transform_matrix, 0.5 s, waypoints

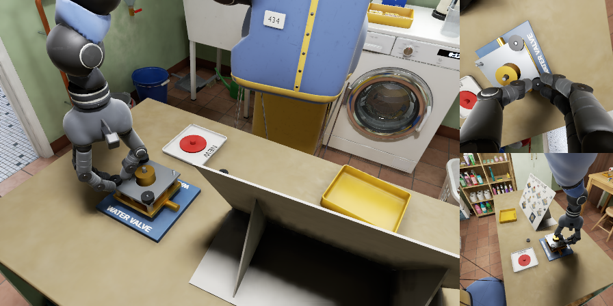R 758 -203 96, 0 0 -100, 80 -61 0, 14, tips 0 -19 176, 15 16 178, -15 18 178. Camera 1090 161 552, -71 -25 -66, -36 93 3
matrix: 0.606 0.795 -0.002 0.758 0.795 -0.606 -0.001 -0.203 -0.002 -0.001 -1.000 0.096; gripper: 0.014; thumb: 0.000 -0.019 0.176; index: 0.015 0.016 0.178; middle: -0.015 0.018 0.178

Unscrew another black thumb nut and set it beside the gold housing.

matrix: 0.935 0.354 -0.004 0.759 0.354 -0.935 -0.001 -0.205 -0.004 -0.001 -1.000 0.105; gripper: 0.023; thumb: 0.000 -0.023 0.176; index: 0.015 0.022 0.178; middle: -0.015 0.023 0.178
